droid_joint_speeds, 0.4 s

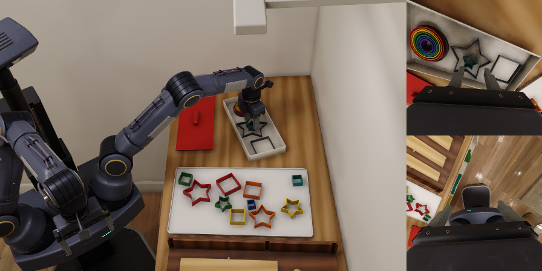R joints 92 -49 94 77 29 98 8, 377 7 311, 0 0 -100, 0 -100 0, 110. L joints 64 31 -36 68 21 66 -9, 97 735 60, 0 0 -100, 100 -2 0, 47. Torso joints 502. Base. Camera 1091 3 1358, -60 31 -74, 53 84 -8

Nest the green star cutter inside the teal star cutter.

[0.00, 0.00, 0.00, 0.00, 0.00, 0.00, 0.00, 0.00, -0.45, -0.38, 0.05, 0.60, -0.35, -0.29, -0.24, 0.47, 0.000, 0.000, 0.000, 0.000]
